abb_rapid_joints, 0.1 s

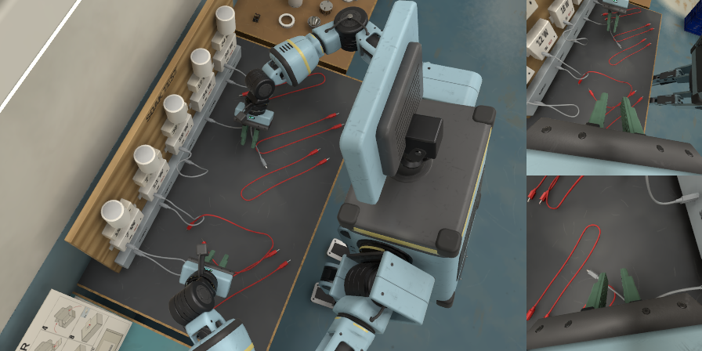R joints 97 38 -95 93 101 -55 -47, 498 -95 82, -4 51 -86, 100 7 0, 24. L joints 133 83 -105 116 127 -72 -56, 399 311 292, 7 -63 -77, -100 -9 -2, 24. Torso joints 459. Base. Camera 219 489 1446, 13 -34 -93, -92 -39 1
T_ROB_R: MoveAbsJ [96.7,38.3,-94.7,93.2,101.5,-54.7,-47.1], vmax, fine, tool0;
T_ROB_R: g_MoveTo 24.0;
T_ROB_L: MoveAbsJ [132.9,83.4,-104.6,115.6,127.1,-72.0,-56.3], vmax, fine, tool0;
T_ROB_L: g_MoveTo 24.1;
Set_torso [459.2];
Set_base [0.0,0.0,0.0];

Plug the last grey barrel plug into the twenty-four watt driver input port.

T_ROB_R: MoveAbsJ [96.0,35.3,-94.5,89.1,106.8,-62.0,-64.6], vmax, fine, tool0;
T_ROB_L: MoveAbsJ [132.7,83.3,-104.8,115.6,127.1,-71.8,-56.4], vmax, fine, tool0;
Set_torso [460.1];
